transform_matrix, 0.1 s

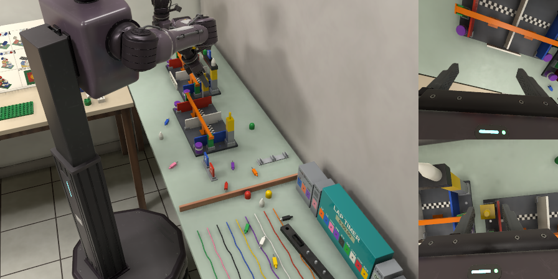R 536 55 910, 37 -16 -91, -39 -92 0, 51. L 548 347 973, 0 0 -100, -18 -98 0, 110. Base. Camera -514 -1220 1963, 49 59 -64, 75 -66 -3
right matrix: 0.840 -0.394 0.374 0.536 -0.360 -0.919 -0.160 0.055 0.406 0.000 -0.914 0.910; gripper: 0.051
left matrix: 0.983 -0.182 -0.001 0.548 -0.182 -0.983 -0.002 0.347 0.000 0.002 -1.000 0.973; gripper: 0.110
base: 0.000 0.000 0.000

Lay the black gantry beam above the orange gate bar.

right matrix: 0.839 -0.394 0.374 0.536 -0.360 -0.919 -0.160 0.054 0.407 0.000 -0.913 0.930
left matrix: 0.983 -0.181 -0.001 0.548 -0.181 -0.983 -0.001 0.348 -0.001 0.001 -1.000 0.973
